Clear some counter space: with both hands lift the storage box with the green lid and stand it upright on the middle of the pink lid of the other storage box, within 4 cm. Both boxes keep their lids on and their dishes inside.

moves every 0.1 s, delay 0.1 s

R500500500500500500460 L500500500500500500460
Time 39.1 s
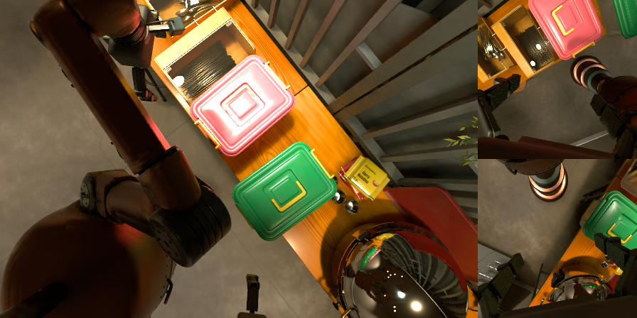C587 R507683169500600500512500599138e471632090 L454668312500600500487500401138e482620230

R505504500502502501460 L506504496499502499460
R515511500505505502460 L517510490498505498460
R526521500509508503500 L530520482497510495460
R536528500513511504500 L542527475497513494460e504510474
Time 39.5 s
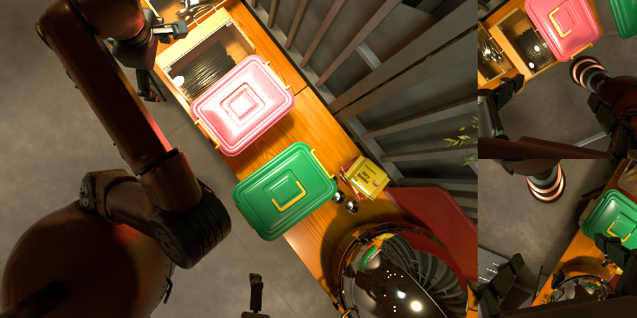C587 R509685169499600503516497599138e472633090 L457670311501600498484499401124e482621229

R541533501515513504460 L548533470496516493460
R541535503516514504460 L549536469496517492460
R539536506516514504460 L547539469495517491460
R538536508516513504460e513534488 L546541471495517491460e505513478
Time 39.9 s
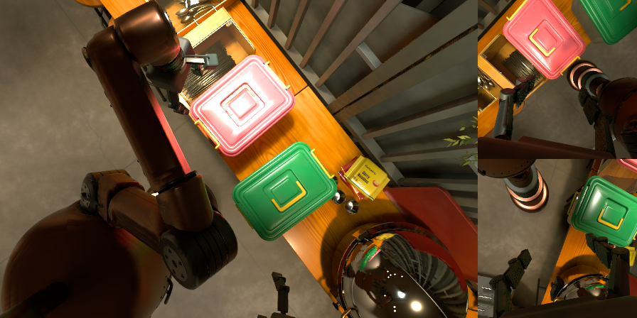C587 R523697169495598521531481593109e478644085 L473682301509599493465497406088e484625220

R536536510516513504460 L545542470495516492463e505513480
R535537511515513504460 L544543470495516492500e505513482
R533537513516514504460 L542544470495516492500
R532537513516514504468 L541546470495516491500
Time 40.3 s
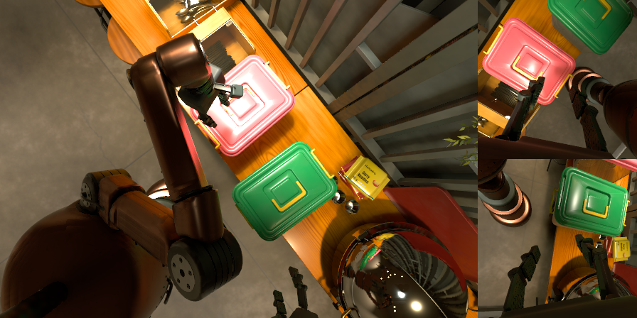C587 R536709173494592539547468582073e482656082 L489697290515598485447495415051e487630212

R530537516516514504500 L540547471495516491500
R528537517515513504500 L539548471496516491500
R525537519515513504500 L537549471496516492500e511520493
R524537519515513504500 L535551472496516492500
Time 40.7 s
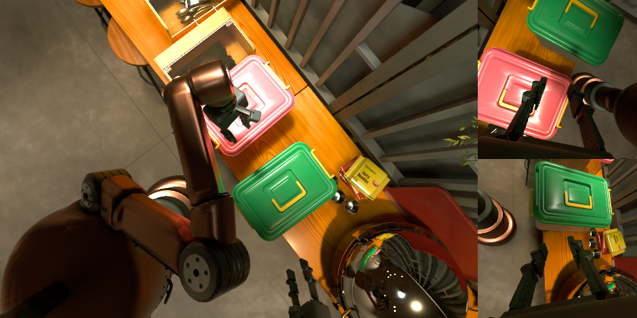C587 R546722178497583556561457567046e486670080 L503713280521595476431496427046e490637208

R521534519514512504500 L531547474496515492500
R517529517512511503500 L526541478496512493500
R511520512508508502500 L518528485497508495500
R505510507 L509515493
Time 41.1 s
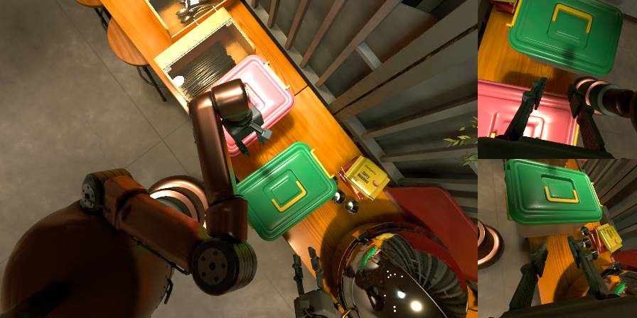C587 R554734185502573569572451550046e489684080 L514729272523592467420499440046e495644207

hold
hold
L499500500500500499500
hold
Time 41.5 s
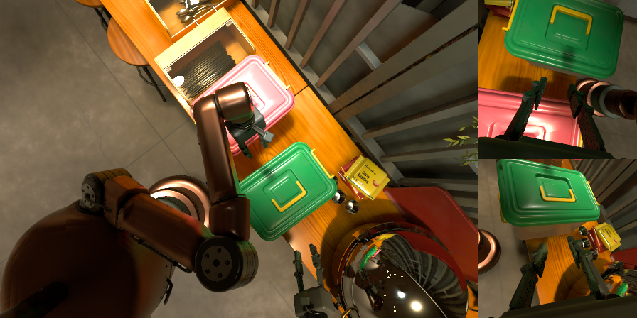C587 R555736186503571570573450547046e489688080 L515731271524591466419499442046e496647207

hold
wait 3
R499500500501500500500 L500499500
hold
L499499500
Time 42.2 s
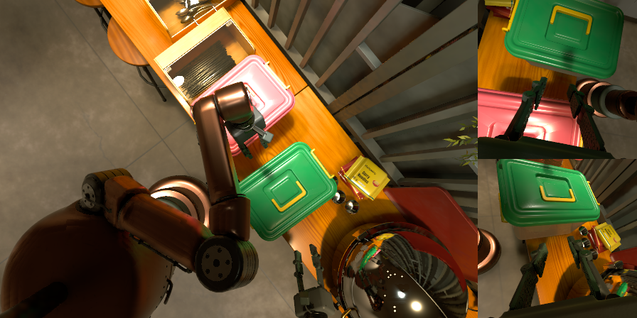C587 R555736186503571570573450547046e489688080 L515732271524591466419500442046e496647207

hold
R500499500
hold
R500501502 L500502499
R500509508 L502509497
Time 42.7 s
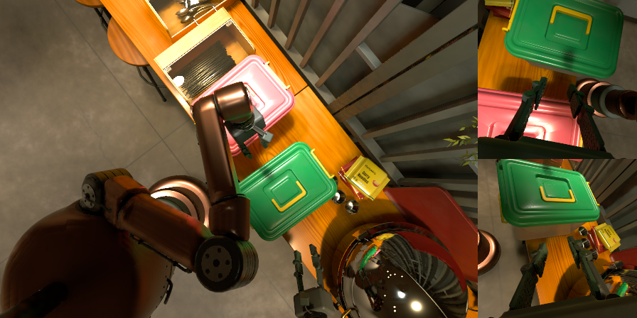C587 R555736186503571571573450547046e489688079 L515731271524591466419500442046e496646207

R501518515 L504519494
R503528523 L507530491
R504533529 L508537488
R505536532e511518528 L509541487e507524490
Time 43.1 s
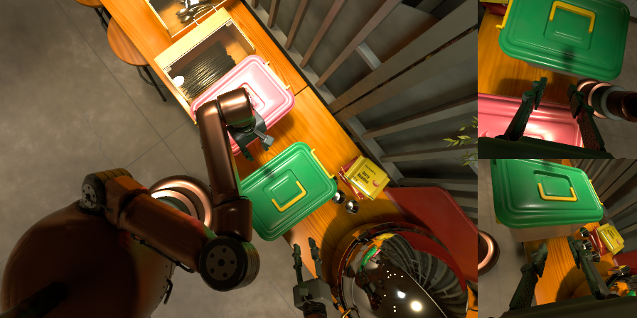C587 R555742191503571571573450547046e490691083 L517738268524591466418500442046e497650206

R504537532 L508541487
R504537532 L509541487
R503535531500500499500 L508539488
R503530526 L507533489
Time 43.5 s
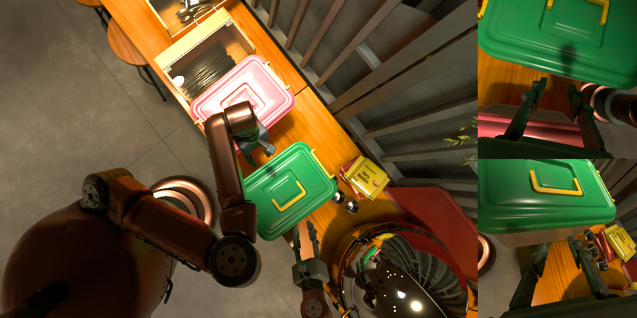C587 R557753201503571571573450547046e494698092 L519751264524591466418500442046e500659203

R501522521 L506524491
R495512517500500500500 L506513489
R489505516500499501500 L508504487499500499500
R486500516500498501500 L508498487498500499500
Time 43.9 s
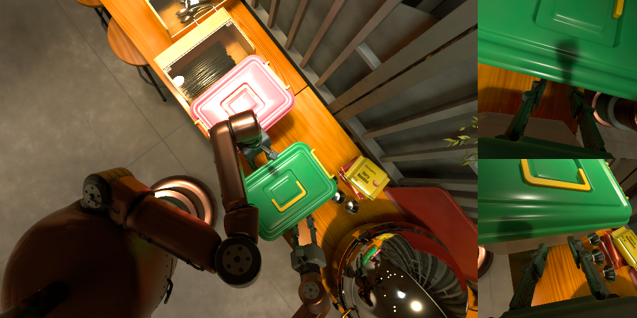C587 R557762209503571571573450547046e495704100 L522761261524591466418500442046e501666201

R486499515501497502500 L507496489498501498500
R486499516 L507495489
hold
hold
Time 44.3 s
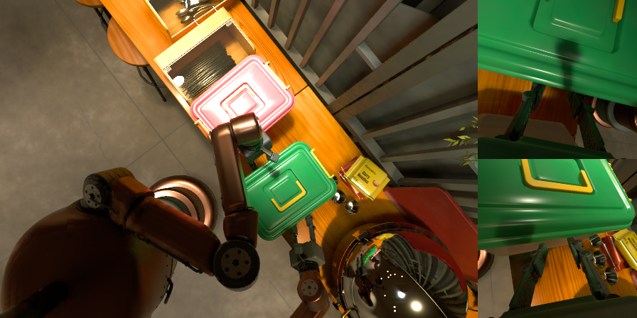C587 R556762211502571570572451548046e496703101 L523761259524591467419500442046e500666199

hold
hold
R486493515 L507491490
R486485515 L507483490
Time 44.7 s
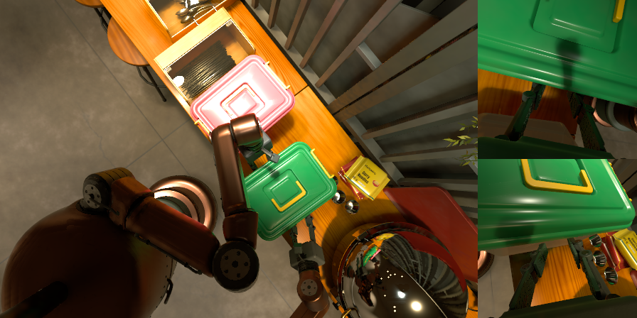C587 R556762211502572570572451548046e496703101 L523761259523592467419500442046e500666198

R487472516 L507471490
R487460516 L507461490
R487450516 L506453490
R487445515e502472503 L506447490e484464499
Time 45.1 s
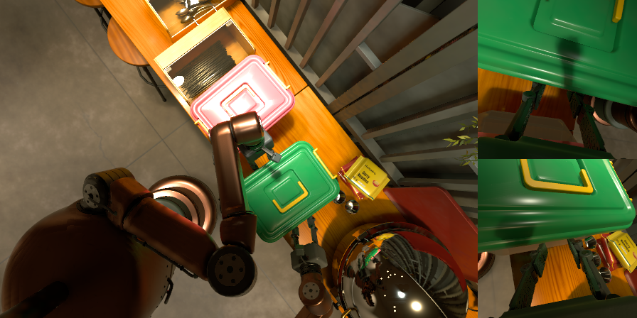C587 R556756211503572569573451548046e496699100 L523754259523592468419500442046e498662197

R487442515e500471503 L506444490
R487442515503497501500e500470504 L506444490
R487447515e500476505 L505448490
R487453515e500481506 L505455490
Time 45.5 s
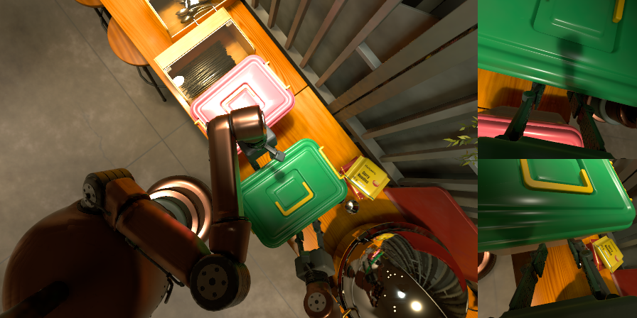C587 R556736211503572569573451548046e496688100 L523734259523592467419500442046e492651196

R487470515e501490506 L505470490
R488483515
hold
hold
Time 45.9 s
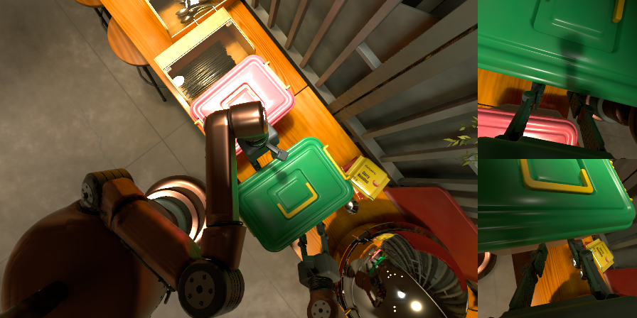C587 R556727211503572569572451548046e495682100 L523726259524592467419500442046e488644195

R487495515
hold
R486489515 L504491491
R486481516 L504482491
R485469519 L502470495
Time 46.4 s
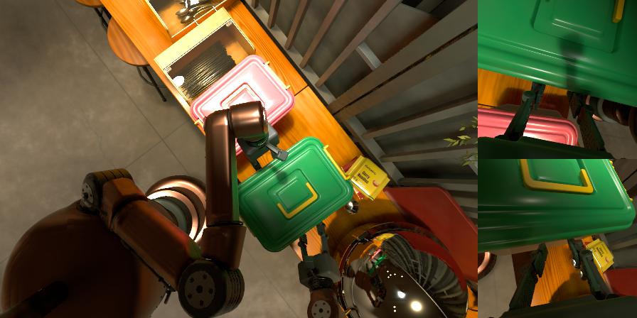C587 R556727211503572569572451548046e495681100 L523725259524592467419500442046e488644195

R482459525 L499460500
R476454536 L494456512
R470454549 L488457525
R464461561 L482464538e498468543
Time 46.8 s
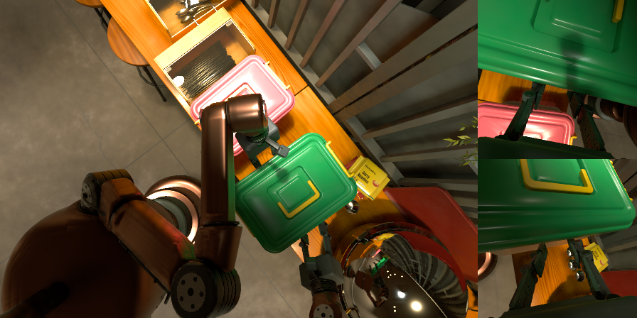C587 R555716214503572569573451548046e495676102 L522714262524592467419500442046e486638198

R460470569 L479472545
R458480573 L476481549
R457487573 L476488550
R457492573e498491547 L475494550
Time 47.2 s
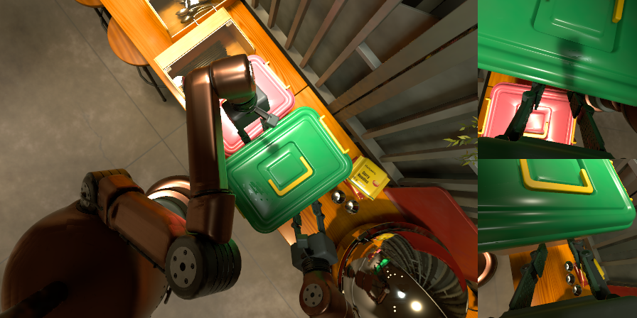C587 R546706231503572569573451548046e495668113 L514704279524591467419500442046e486629213

R456494573504497502500e497492549 L476498551
R456496574 L475499551
R455497573 L475499551e495491564
R456497573503497502500 L476499550e492493563
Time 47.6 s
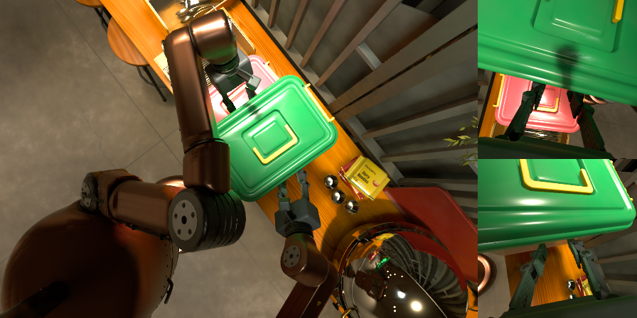C587 R536706252503572569573451548047e494664128 L504703300524591467418500442046e487625234

R456498572 L476500550
R457500568 L478501546496500497500
R460503562 L481504540
R466507549 L487508528
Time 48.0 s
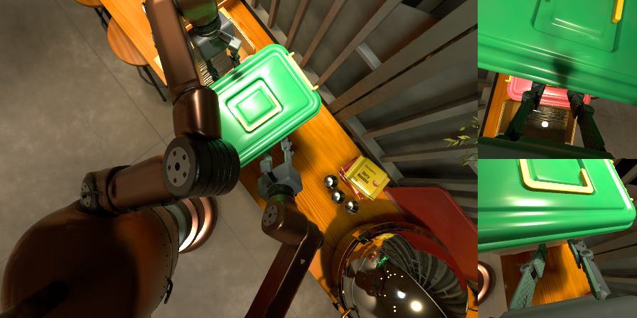C587 R526706272503572569573451548047e490663146 L493704321524591467418500442046e485624255

R472510536 L494512515
R479511523 L500513502
R483510515 L504512493
R485509511 L505509490
